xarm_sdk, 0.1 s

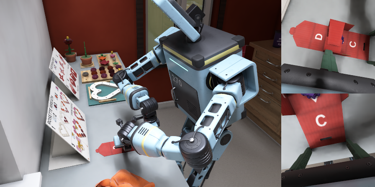R 269 5 18, -8 1 -100, -14 -99 0, 99. L 435 43 50, -7 -54 -84, -99 14 0, 0. Base. Camera 702 913 860, -33 -81 -49, -92 39 -2
right.set_servo_cartesian([269.4, 5.1, 17.5, 179.9, 4.8, -8.2])
right.set_gripper_position(766)
left.set_servo_cartesian([435.3, 42.6, 49.8, -179.7, -32.8, -98.0])
left.set_gripper_position(0)
base.move(0.0, 0.0, 0.0)

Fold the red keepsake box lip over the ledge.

right.set_servo_cartesian([273.9, 5.0, 32.3, 180.4, 13.8, -8.1])
right.set_gripper_position(731)
left.set_servo_cartesian([435.3, 43.0, 45.1, -179.8, -32.2, -97.9])
left.set_gripper_position(4)
base.move(-0.1, 0.0, 0.0)
